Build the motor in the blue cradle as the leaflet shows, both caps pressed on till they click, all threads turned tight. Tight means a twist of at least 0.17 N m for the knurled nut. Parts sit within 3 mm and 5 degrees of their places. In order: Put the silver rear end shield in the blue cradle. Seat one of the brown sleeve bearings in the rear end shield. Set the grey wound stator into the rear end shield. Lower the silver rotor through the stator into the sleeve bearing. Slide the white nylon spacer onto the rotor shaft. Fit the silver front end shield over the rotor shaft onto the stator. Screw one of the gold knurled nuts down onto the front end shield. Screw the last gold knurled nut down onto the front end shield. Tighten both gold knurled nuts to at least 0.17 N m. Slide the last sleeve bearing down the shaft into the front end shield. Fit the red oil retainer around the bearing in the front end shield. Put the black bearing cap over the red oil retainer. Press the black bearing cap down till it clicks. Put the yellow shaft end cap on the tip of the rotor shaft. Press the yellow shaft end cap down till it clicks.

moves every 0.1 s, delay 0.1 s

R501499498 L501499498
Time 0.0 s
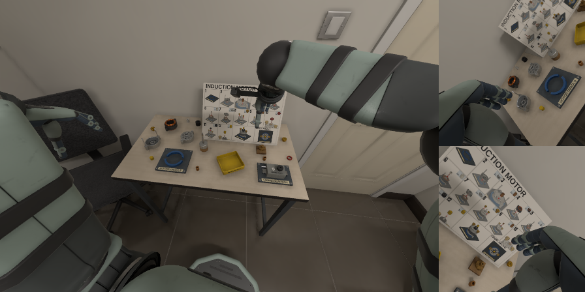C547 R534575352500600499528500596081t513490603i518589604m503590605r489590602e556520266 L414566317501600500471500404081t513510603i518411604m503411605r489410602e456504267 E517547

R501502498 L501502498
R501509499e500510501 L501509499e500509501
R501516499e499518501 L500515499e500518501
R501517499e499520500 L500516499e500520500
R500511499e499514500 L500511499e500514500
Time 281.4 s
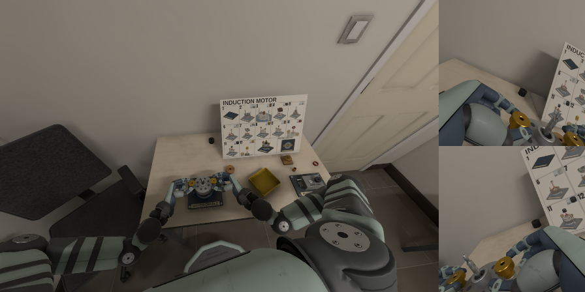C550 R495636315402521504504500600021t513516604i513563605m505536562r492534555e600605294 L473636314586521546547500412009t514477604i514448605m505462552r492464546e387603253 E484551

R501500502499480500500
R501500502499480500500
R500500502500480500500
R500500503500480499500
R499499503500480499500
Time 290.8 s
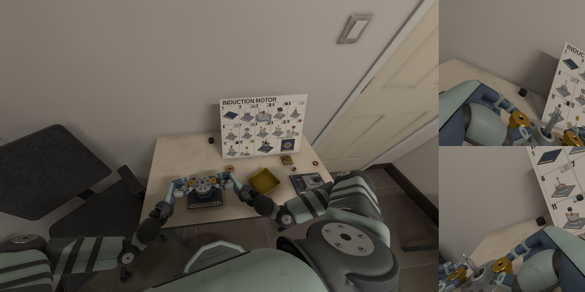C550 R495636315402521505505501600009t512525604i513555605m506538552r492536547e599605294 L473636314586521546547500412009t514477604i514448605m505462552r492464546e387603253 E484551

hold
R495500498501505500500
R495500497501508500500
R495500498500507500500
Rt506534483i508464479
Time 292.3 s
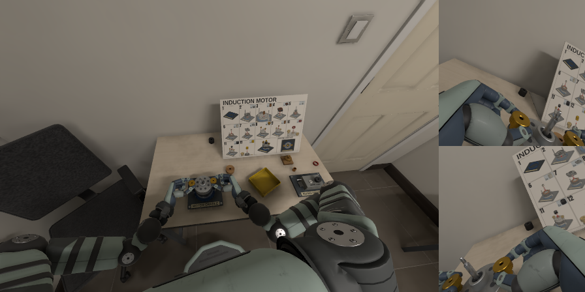C550 R495636315404521520521500598009t512525604i513555605m506538552r492536547e594616291 L473636314586521546547500412009t514477604i514448605m505462552r492464546e387603253 E484551

R497499498500509500500e488525486
R498499498
hold
hold
Rt505526489i506471486
Rt502509498i502489497
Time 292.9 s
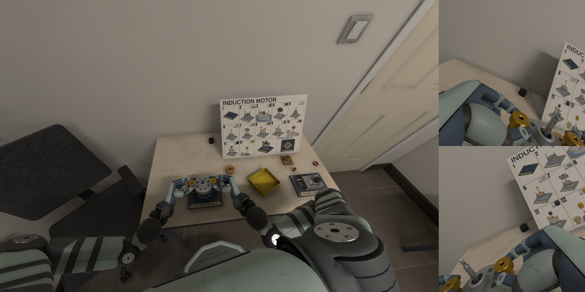C550 R495637314406521527528500596009t512525604i512555605m506538552r492536547e591622288 L473636314586521546547500412009t514477604i514448605m505462552r492464546e387603253 E484551

Rt500499500i500501500
hold
R499500499500501500500
Rt501500500i500500499
Rt500498500i500502500
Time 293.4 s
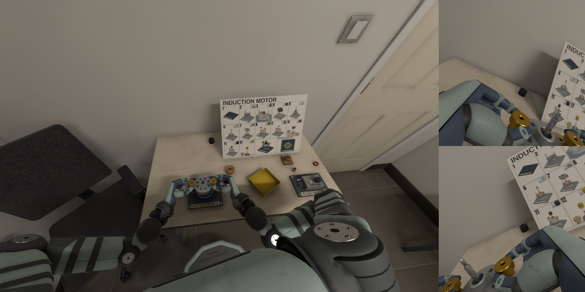C550 R495637315406521528529500596013t512522604i512558605m506538552r492536547e591622288 L473636314586521546547500412009t514477604i514448605m505462552r492464546e387603253 E484551

Rt500493500i500506500m500499503r500499502
Rt500492500i500507500m500499505r500498505
Rt500495500i500503500r500498506
Rm500500505r500498505
Rm500500505r500499504
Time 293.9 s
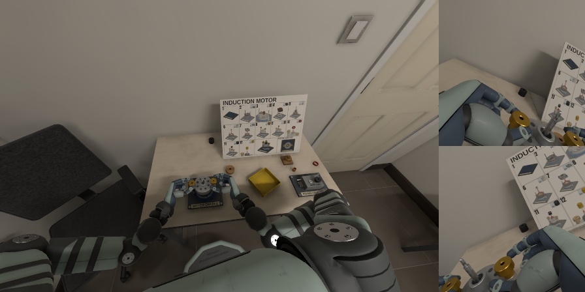C550 R495637315406521528529500596022t512515604i512563605m506536558r492534552e591622288 L473636314586521546547500412009t514477604i514448605m505462552r492464546e387603253 E484551

hold
Rt501501501m500500503
Rr500500501
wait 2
R500499500500492500500e516483503
R500499501500484501500
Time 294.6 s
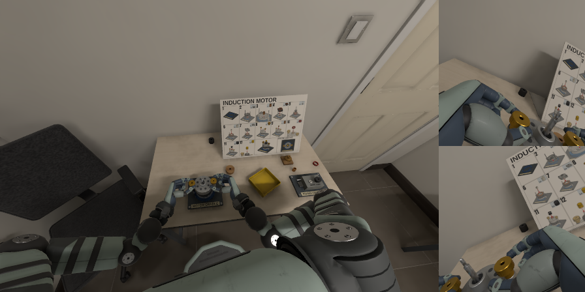C550 R495637314406521527527501596021t513516605i512563605m506536562r492533555e593620288 L473636314586521546547500412009t514477604i514448605m505462552r492464546e387603253 E484551

R502499503500481500500
R502500503500480500500
R501500502500480500500
R500500502500480500500
R500500502499480500500
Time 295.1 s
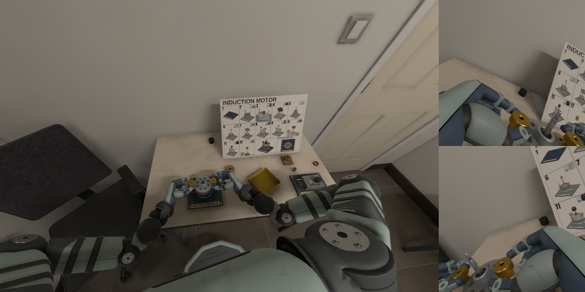C550 R495636315402520493493500600021t513516605i512563605m506536562r492533555e604600292 L473636314586521546547500412009t514477604i514448605m505462552r492464546e387603252 E484551

R500500502499480499500
R500499502500480499500
R499499502500480500500
R499499501500480500500
R498499501500481500500
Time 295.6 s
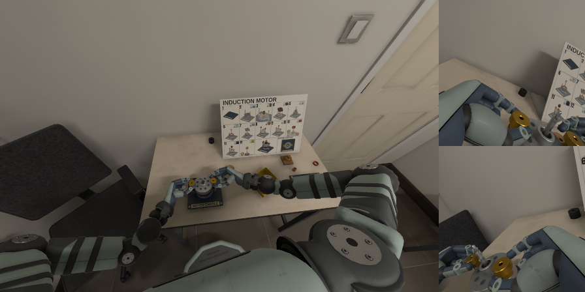C550 R495636315411521459458501591021t513516605i512563605m506536562r492533555e605592295 L473636314586521546547500412009t514477604i514448605m505462552r492464546e387603252 E484551

R499499501500488500500
hold
R499499498500499500500
hold
hold
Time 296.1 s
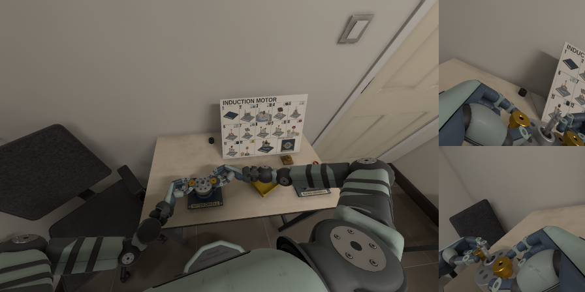C550 R495636315418520446445501584021t513516605i512563605m506536562r492533555e604591297 L473636313586521546547500412009t514477604i514448605m505462552r492464546e387603252 E484551

R498500500
R497500500
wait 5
R500499499
hold
hold
hold
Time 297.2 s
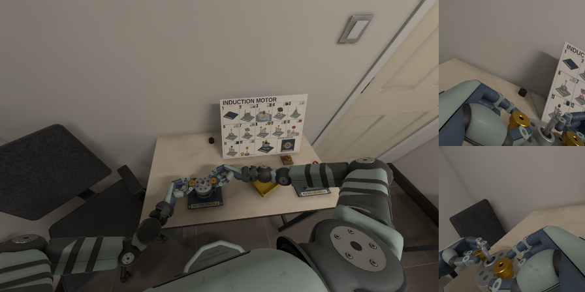C550 R495636315418521446445501584021t513516605i512563605m506536562r492533555e603591297 L473636313586521546547500412009t514477604i514448605m505462552r492464546e387603252 E484551

Rt500505500i500496500
Rt500506500i500494500
R500500499t500506500i500494500
Rt500506500i500494500
Rt500501500i501494500
Rt499503499i500498500
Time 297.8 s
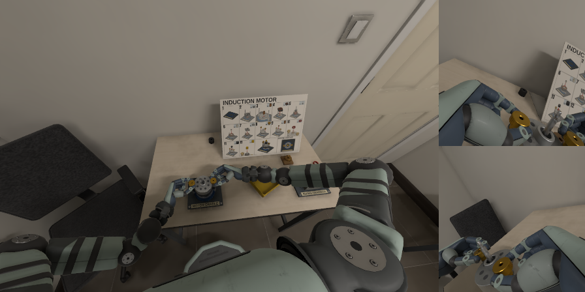C550 R495636315418521446445501584013t513521605i513556606m506536562r492533555e603591297 L473636314586521546547500412009t514477604i514448605m505462552r492464546e387603252 E484551

Rt501517495i502485495m500500499r500500499
Rt503531487i505473487m500500497r500500498
Rt505539480i508465480r500500497
Ri507466480m500500497
Rm500500497r500500498
Rr500500498
Rm500500497r500500498
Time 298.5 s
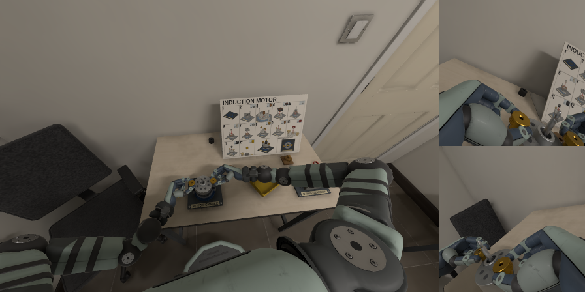C550 R495636315418521446445501584009t513524605i513554605m506536558r492533552e603591297 L473636314586521546547500412009t514477604i514448605m505462552r492464546e387603252 E484551

hold
Ri507465480m500500497r500500498
R500499499500503500500
R500499499500507500500
R500499498500507500500m500501499r500501498
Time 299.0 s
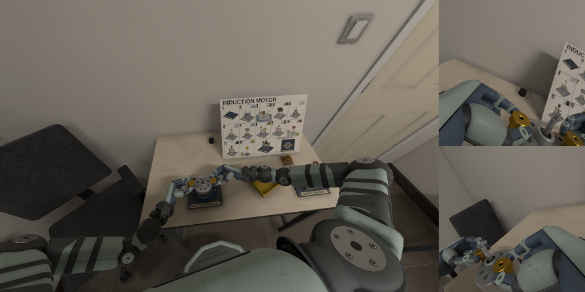C550 R495636315417520448447501585009t513524605i513554605m506537554r492533549e604591296 L473636314586521546547500412009t514477604i514448605m505462552r492464546e387603252 E484551

hold
hold
R499499500501501500500
Rm500500499r500501500
hold
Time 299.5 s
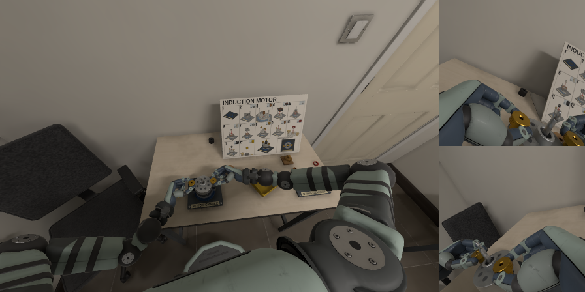C550 R495636315415521452451501587009t512524604i513555605m506537553r492534547e604592296 L473636314586521546547500412009t514477604i514448605m505462552r492464546e387603252 E484551

R500500499500503500500
R500500499500507500500
R501499499500508500500
hold
hold
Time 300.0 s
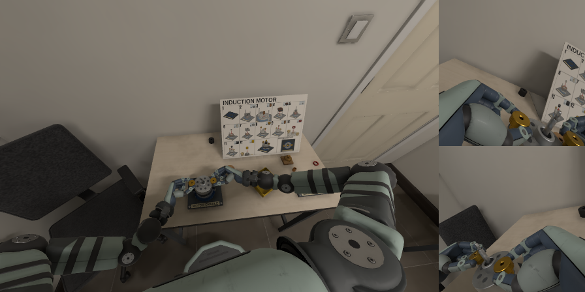C550 R495636315411521459458501591009t512525604i513555605m506537552r492535547e605592295 L473636314586521546547500412009t514477604i514448605m505462552r492464546e388603253 E484551

R502499500500506500500e503504494
R503499499500509500500
R503499499501507500500
hold
hold
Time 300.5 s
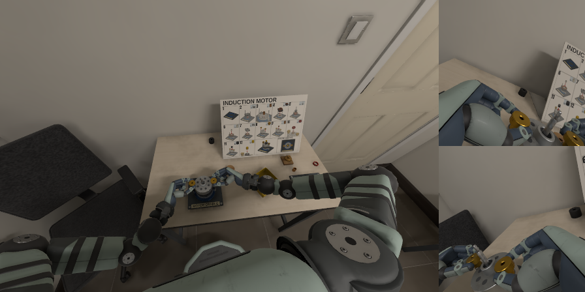C550 R495637315408521466465501594009t512525604i513555606m506537552r492535547e606594293 L473636314586521546547500412009t514477604i514448605m505462552r492464546e388603253 E484551

R503499500500505500500
R504499500500509500500
R504499500500508500500t507535481r500501499
hold
hold
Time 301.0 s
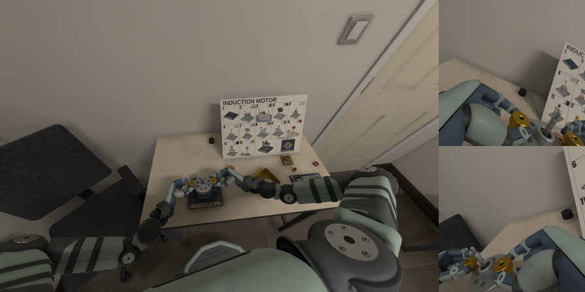C550 R496637315406521474473501596009t512525604i513555606m506537552r492536547e607595292 L473636314586521546547500412009t514477604i514448605m505462552r492464546e388603253 E484551

R500500499501505500500
R499500498501508500500
R499500498500507500500
hold
hold
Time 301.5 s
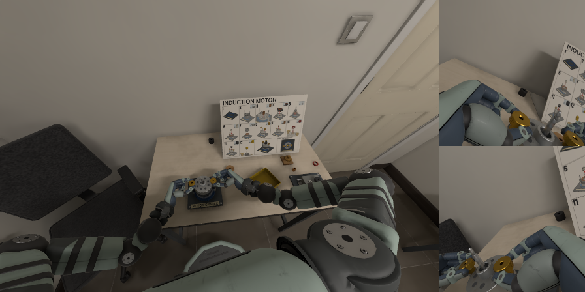C550 R495637315404521482481500598009t513525604i513555606m506537552r492536547e606597292 L473636314586521546547500412009t514477604i514448605m505462552r492464546e387603253 E484551

R500499499500504499500
R500499498500508499500
R500500498500507500500
R500500499
hold
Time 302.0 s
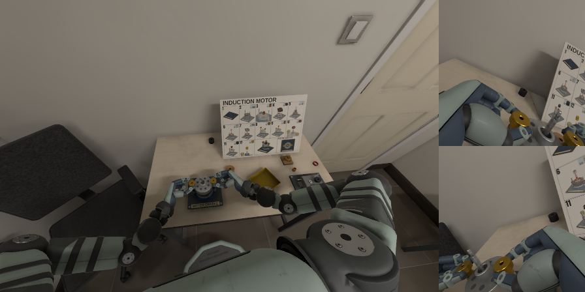C550 R495637315403521488488501599009t512525604i513555606m506537552r492536547e605599291 L473636314586521546547500412009t514477604i514448605m505462552r492464546e387603253 E484551

hold
R499499499500505500500
R499499498501509500500
R499500498500508500500
R499500499500504500500t507535483
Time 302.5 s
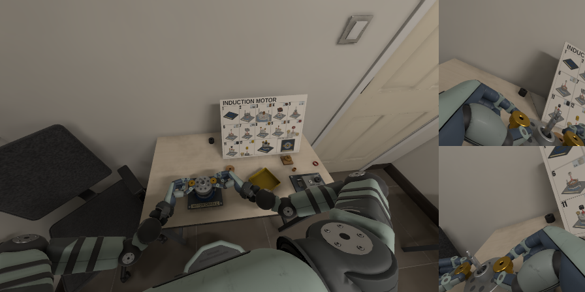C550 R495637315402521495495500600009t512526604i513556606m506537552r492536547e604602291 L473636314586521546547500412009t514477604i514448605m505462552r492464546e387603253 E484551

hold
hold
R499499499500505500500
R499499498500509500500
R499499498500508500500
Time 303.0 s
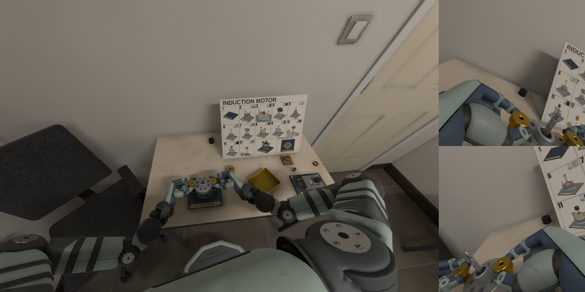C550 R495637315402521500500501600009t512525604i513555606m506537552r492536547e602605291 L473636314586521546547500412009t514477604i514448605m505462552r492464546e387603253 E484551

hold
hold
R494500499500504500500
R493500498500508500500
R493500498
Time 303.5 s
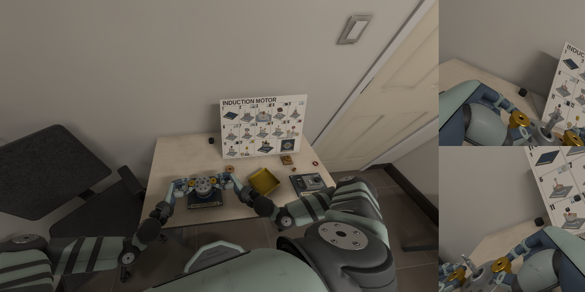C550 R495637315403521508508501600009t513525604i513555605m506537552r492536547e599609291 L472636314586521547548500412009t514476604i514447605m505462552r492464546e387603253 E484551

R493500499500503500500
hold
hold
Rt505528488i505471486
Rt502510497i502489497
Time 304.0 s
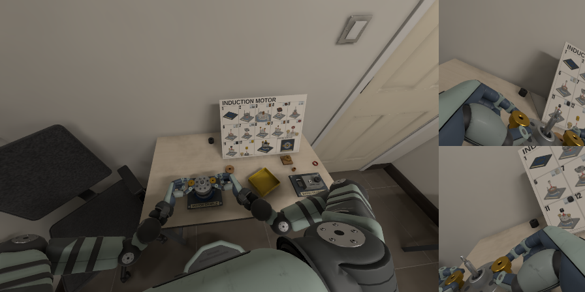C550 R495637315403521512512501599009t513525604i513555606m506537552r492536547e598611291 L472636314586521547548500412009t514476604i514447605m505462552r492464546e387603253 E484551

Rt500499500i499500500
Ri499500500 Li507535479
Ri500501500
Rt500500499i500501500
Rt500498500i500503500
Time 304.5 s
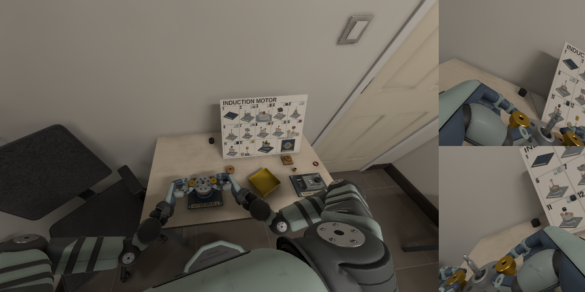C550 R494637315403521512513501599012t513522604i513557606m506537552r492536547e598612291 L473636314586521546547500412009t514477604i513448605m505462552r492464546e388603253 E484551

Rt500493500i500506500m500499503r500499502
Rt500493500m500499506r500498505
Rt500495500m500499506r500498506
Rt500498500m499500505r500498505
Rm499500504r500500504
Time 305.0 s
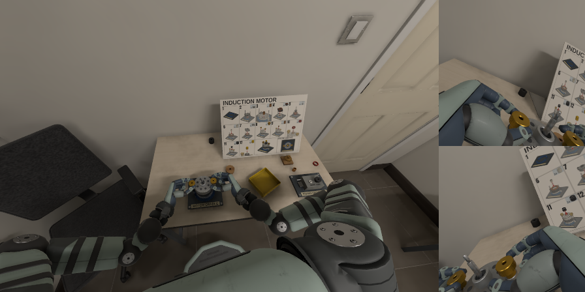C550 R494637315403521512513501599021t513516604i513563606m506536559r492534552e598612291 L473636314586521546547500412009t514477604i513448605m505462552r492464546e387603253 E484551

Rr500500503
Rt500501500m500500502
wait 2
R502499499
R504499499
R504499499
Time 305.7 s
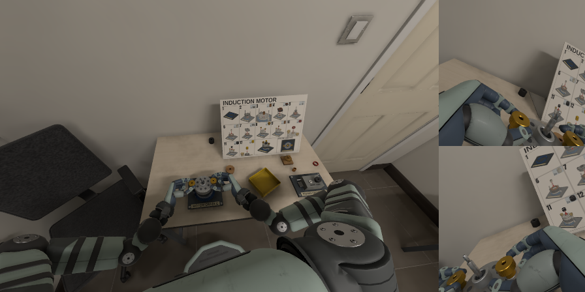C550 R495637315403521512513501599021t513516604i513563606m505536562r492534555e599611290 L473636314586521546547500412009t514477604i513448605m505462552r492464546e387603253 E484551

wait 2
R499499499
Rt500501500i500496499
Rt500504500i500493499
Ri500494500
Rt500504500i500496500
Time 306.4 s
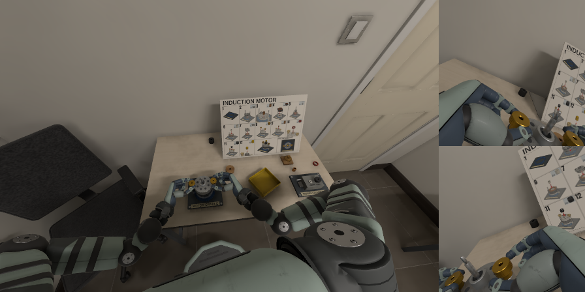C550 R495637315403521512513501599017t513518604i513558605m505536562r492534555e599611290 L473636314586521546547500412009t514477604i513448605m505462552r492464546e387603253 E484551

Rt500503500i500496500
Rt500503500i500495500
Rt500503500i500499500
Ri501495499
Rt501513497i502486496m500501498r500500498
Rt502521493i504477491m500500497
Rt502524491i504475489r500500497
Rt502524491i502475489m500500497
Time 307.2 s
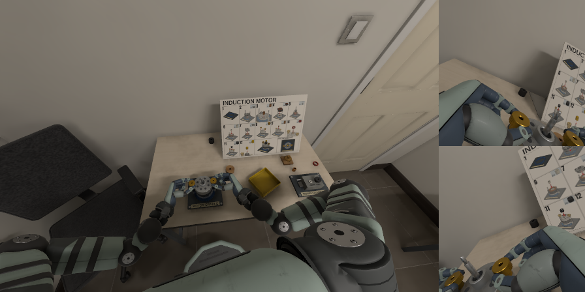C550 R496637315403521512513501599010t514523604i517554606m505536560r492534554e599611290 L473636314586521546547500412009t514477604i513448605m505462552r492464546e387603252 E484551

Ri500475489r500500498
Rm500500497r500500498
Rt503524491r500500498
L499501499500501500500
R500502499m500500498r500500498 L498499499500507500500
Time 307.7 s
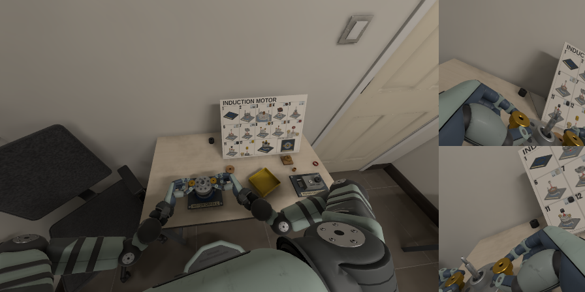C550 R495636315403521512513501599010t512523604i513554605m505536556r492534550e599611290 L473636314586520546547500412009t514477604i513448605m505462552r492464546e387603253 E484551

R500503499 L498498500500513500500t503465483
L498499500499511500500
Rm500501498r500501498
hold
hold
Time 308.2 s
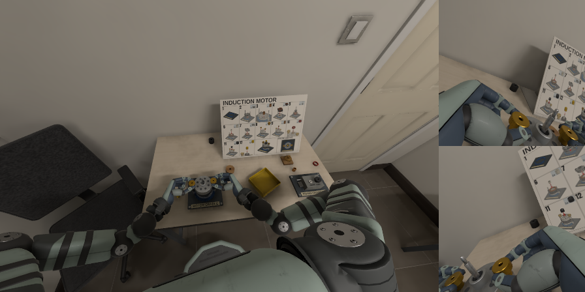C550 R495637315403521512513501599010t513523604i513554605m505537553r492535548e599611290 L473636314591521535535500406009t513477604i513448605m505462552r492464546e385597253 E484551

L496499498500505500500
Rr500501500 L495499498500508500500
L495499498500507500500
L495499498
hold
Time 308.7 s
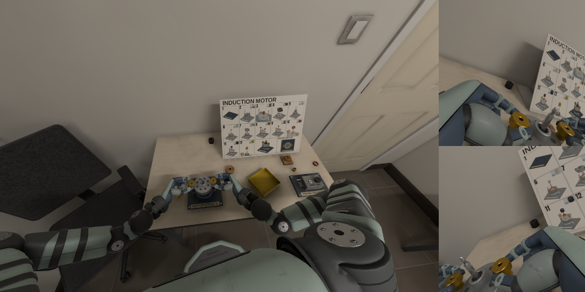C550 R495637315403520512512501599010t514523604i513553605m505537553r492536547e599611290 L473636313594521527527500404009t513477604i513448605m505462552r492464546e383593252 E484551

hold
L496499499500504500500
L496499499500508500500
L496499499500507500500
hold
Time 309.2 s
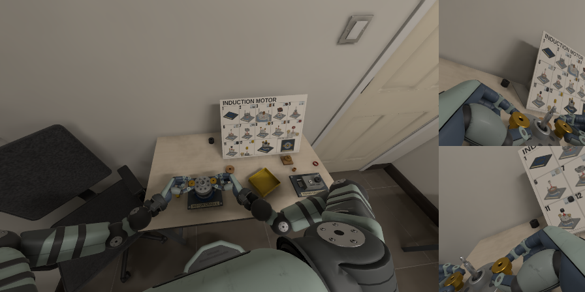C550 R495637315403520512513501599010t514523604i513553605m505537553r492536547e599611290 L473636314596521520520500402009t513477604i513448605m505462552r492464546e383591253 E484551

hold
L496499499500504499500
L495499499500508499500
L495499499500507500500
hold
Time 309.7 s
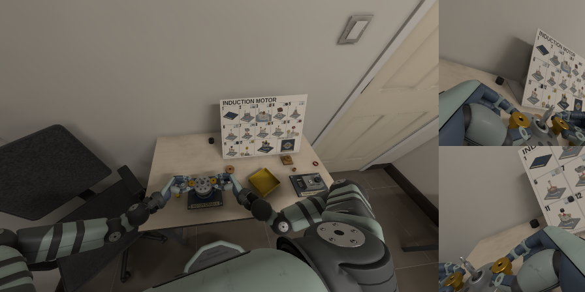C550 R495637315403520512513501599010t514523604i513553605m505537553r492536547e599611290 L473636314597521512513500401010t513477604i513448605m505462552r492464546e383589253 E484551

hold
L496499499500508500500
L496499500500515500500
L496499500500512500500
hold
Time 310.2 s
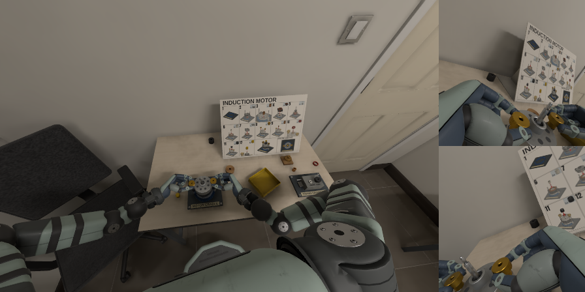C550 R495637315403520512513501599010t514523604i513553605m505537553r492536547e599611290 L473636314598521499499500400009t513477604i513448605m505462552r492464546e383586255 E484551

hold
L496499499500505500500
L495499500500509500500
Rt501525490
L496499499500503500500
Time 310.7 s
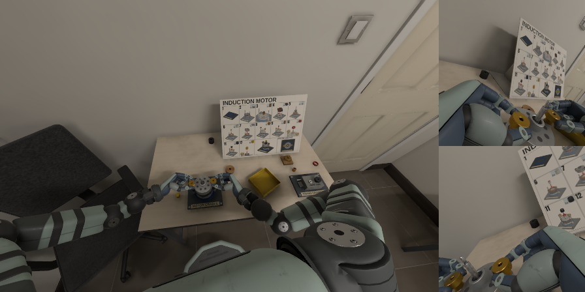C550 R495637315403520512513501599010t514522604i513553605m505537553r492536547e599611290 L473636314597521491491500400010t513477604i513448605m505462552r492464546e384585257 E484551

hold
hold
L495499499500505500500
L495499500500508500500
L496499500500507500500
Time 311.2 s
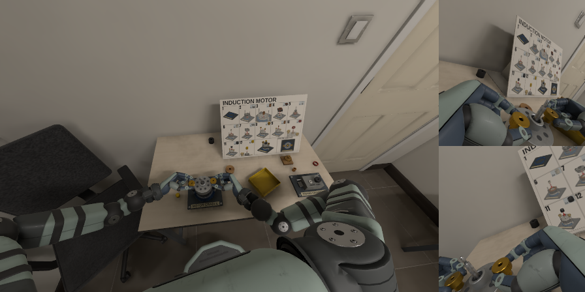C550 R495637315403520512513501599010t513523604i513553605m505537553r492536547e599611290 L473636314597521486485500401010t513477604i513448605m505462552r492464546e384584258 E484551

L495499499
hold
hold
L496499500500508499500
L496499501500515499500
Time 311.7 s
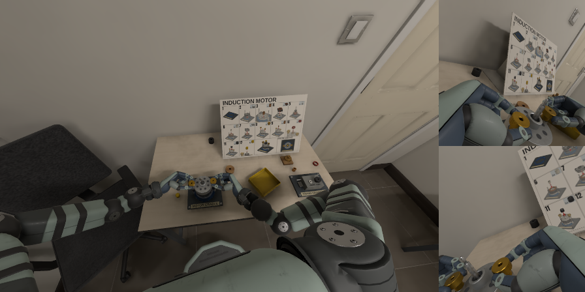C550 R495637315403520512513501599010t513523604i513553605m505537553r492536547e599611290 L473636314596521480480500402009t513477604i513447605m505462552r492464546e385584260 E484551

L495499501500512500500
hold
L495499499
L495499499500501500500
hold
hold
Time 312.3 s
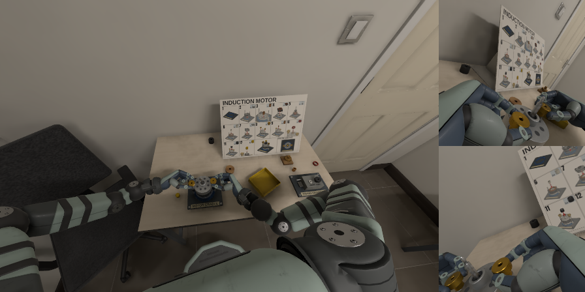C550 R495637315403520512513501599011t513522604i513553605m505537553r492536547e599611290 L473636314593521470469500405009t513477604i513447605m505462552r492464546e387583262 E484551

L496499500500508500500
L496499501500515500500
L496499501500512500500
hold
L495499499
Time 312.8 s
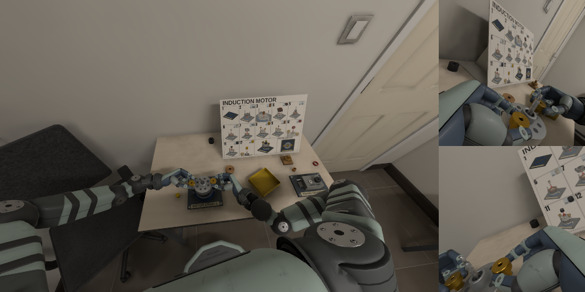C550 R495637315403520512513501599011t513522604i513553605m505537553r492536547e598611290 L473636314588521458457500410009t513477604i513447605m505462552r492464546e390583266 E484551

hold
L495499499500502500500
L496499500500509500500
L496499501500515500500
L496499501500512500500
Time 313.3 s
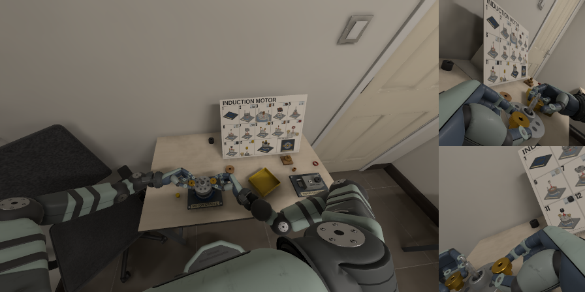C550 R495637315403520512513501599011t513522604i513553605m505537553r492536547e599611290 L473636314583521449448500415009t513477604i513447605m505462552r492464546e392584269 E484551

hold
hold
L495499500500505500500
L495499501500509500500
hold
